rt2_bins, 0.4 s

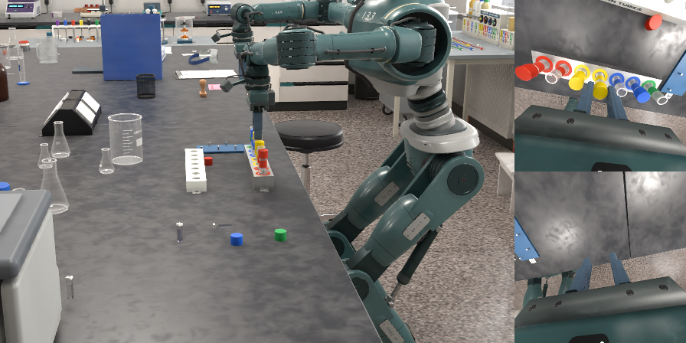R 399 -462 163, -1 0 -100, 0 -100 0, 33. L 401 35 107, -1 0 -100, 0 -100 0, 24. Base. Camera 601 2025 613, -10 -95 -29, -100 10 0

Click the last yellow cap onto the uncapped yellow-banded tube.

0 128 128 128 128 128 128 178 128 128 122 128 128 128 220 128 128 128
